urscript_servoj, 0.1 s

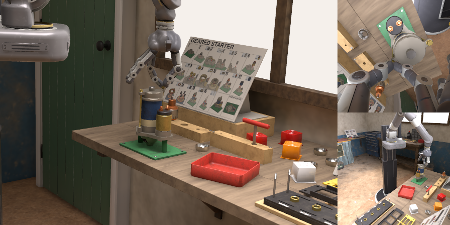R joints -2 43 39 112 -54 46 -122, 476 281 1035, 0 1 -100, -100 5 0, 0, tips 0 -12 175, 30 114 165, 0 7 178, -30 114 165. Torso joints 946. Base. Camera 200 -1597 1382, 15 96 -23, 99 -15 5
servoj([-0.0392, 0.7520, 0.6774, 1.9549, -0.9367, 0.8001, -2.1326])
rq_move(255)
set_thumb([0.000, -0.012, 0.175])
set_index([0.030, 0.114, 0.165])
set_middle([0.000, 0.007, 0.178])
set_ring([-0.030, 0.114, 0.165])
set_torso([0.946])
set_base([0.000, 0.000, 0.0000])

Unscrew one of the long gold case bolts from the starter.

servoj([0.0004, 0.7880, 0.7293, 1.9507, -1.0154, 0.8295, -2.4716])
set_thumb([0.000, -0.007, 0.174])
set_middle([0.000, -0.001, 0.175])
set_ring([-0.030, 0.113, 0.166])
set_base([0.000, 0.000, 0.0002])
